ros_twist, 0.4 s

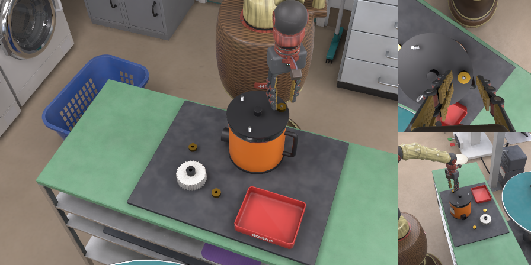R 524 53 1106, 0 0 -100, -31 95 0, 46. Base. Camera 1472 -16 2124, -62 -12 -78, -10 99 -7

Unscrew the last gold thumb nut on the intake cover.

twist: {linear: {x: 0.002, y: 0.000, z: -0.064}, angular: {x: 0.00, y: 0.00, z: 0.00}}
gripper: {position: 0.037}
cmd_vel: {linear: {x: 0.000, y: 0.000}, angular: {z: 0.000}}
